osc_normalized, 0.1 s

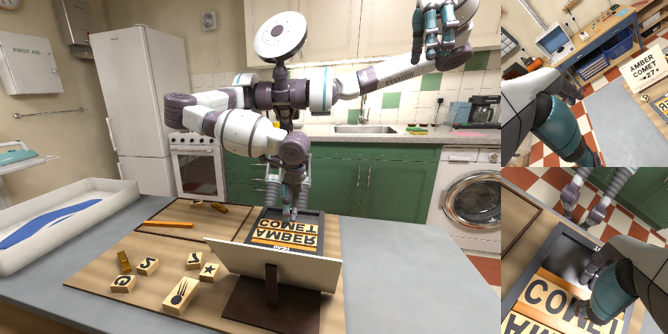R 591 113 865, 42 -1 -91, -91 1 -42, 28, tips 22 33 153, 30 82 155, 6 82 154. L 535 451 1346, 0 0 -100, -100 0 0, 119, tips 21 14 152, 30 -130 154, 6 -130 154. Base. Camera 1287 231 1288, -90 -31 -32, -31 95 -5

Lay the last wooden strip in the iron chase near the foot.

[0.000, 0.000, 0.000, 0.000, 0.000, 0.000, 0.53, 0.000, 0.000, 0.000, 0.002, 0.010, 0.000, 0.000, 0.000, 0.000, 0.000, 0.000, 0.000, 0.000, 0.000, 0.000, -1.00, 0.000, 0.000, 0.000, 0.000, 0.000, 0.000, 0.000, 0.000, 0.000, 0.000, 0.000, 0.000]
